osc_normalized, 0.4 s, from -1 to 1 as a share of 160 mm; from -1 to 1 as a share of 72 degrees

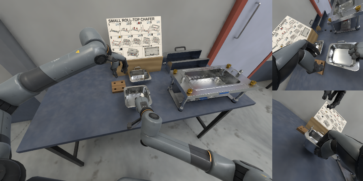R 509 42 82, 43 14 -89, 85 26 45, 0, tips 16 39 123, 24 53 125, 6 53 125, -13 55 121. L 590 151 258, 0 2 -100, -86 51 1, 39, tips 17 -19 123, 26 -75 125, 6 -75 124, -13 -40 66. Base. Camera 131 10 605, 70 8 -71, 12 -99 0

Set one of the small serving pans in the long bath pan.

[0.128, -0.428, 0.394, 0.000, -0.003, 0.000, 1.00, 0.000, 0.000, 0.000, 0.000, 0.000, 0.000, 0.000, 0.000, 0.000, 0.000, 0.000, 0.000, 0.000, 0.000, 0.000, 0.000, 0.000, 0.000, 0.18, 0.000, 0.000, 0.000, 0.000, 0.000, 0.000, 0.000, 0.000, 0.000, 0.000, 0.000, 0.000, 0.000, 0.000, 0.000]
